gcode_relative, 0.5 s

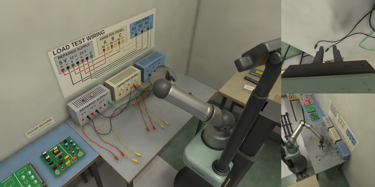R 473 -181 894, -21 -45 -87, 91 -42 0, 26. Base. Camera -112 799 1868, 51 -54 -67, -73 -68 -1

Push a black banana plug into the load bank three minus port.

G91 G1 X-48.4 Y-99.9 Z-21.1 A0.2 B-0.1 C-27.8 S26.3
